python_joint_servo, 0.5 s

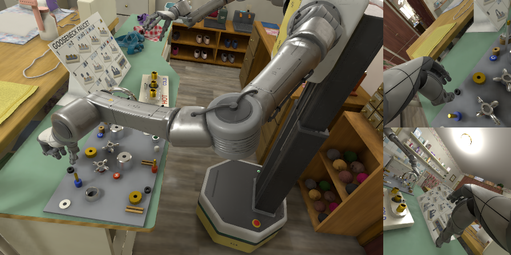R joints 59 66 -86 87 20 31 53, 698 -208 1031, 27 55 -79, 35 71 62, 104, tips 9 -10 133, 25 112 135, 6 113 135, -11 113 131. L joints 31 70 -40 80 77 -42 -1, 674 566 919, 0 0 -100, -98 21 0, 30, tips 15 -28 134, 25 -74 135, 7 -74 135, -11 -44 71. Torso joints 811. Base. Camera 266 935 1479, 11 -75 -66, -96 -25 12
right.servo_j([1.024, 1.152, -1.509, 1.521, 0.355, 0.542, 0.918])
right.gripper.move(0.104)
right.move_thumb(0.009, -0.010, 0.133)
right.move_index(0.025, 0.112, 0.135)
right.move_middle(0.006, 0.113, 0.135)
right.move_ring(-0.011, 0.113, 0.131)
left.servo_j([0.546, 1.214, -0.692, 1.393, 1.344, -0.730, -0.018])
left.gripper.move(0.030)
left.move_thumb(0.015, -0.028, 0.134)
left.move_index(0.025, -0.074, 0.135)
left.move_middle(0.007, -0.074, 0.135)
left.move_ring(-0.011, -0.044, 0.071)
torso.move(0.811)
base.move(0.000, 0.000, 0.000)

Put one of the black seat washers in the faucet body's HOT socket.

right.move_middle(0.007, 0.113, 0.135)
left.servo_j([0.534, 1.139, -0.708, 1.301, 1.333, -0.681, -0.080])
left.move_ring(-0.010, -0.044, 0.072)
